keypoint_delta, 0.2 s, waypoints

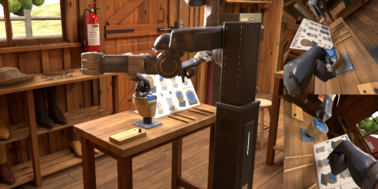R 238 376 1760, -17 97 19, -98 -16 -6, 0, tips 21 44 80, 17 48 125, 7 44 74, -10 40 66, -22 39 60. L 4 428 1597, 0 100 0, -61 0 -79, 12, tips 17 -27 106, 17 -66 108, 6 -44 74, -10 -40 66, -22 -39 59. Base. Camera 1394, 0 25 97, 100 1 0

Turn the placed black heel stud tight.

R500500501t500500500i500500500m500500500r500500500l500500500 L499499501510501494493500504t500500500i500500500m500500501r500500500l500500500 B500500500
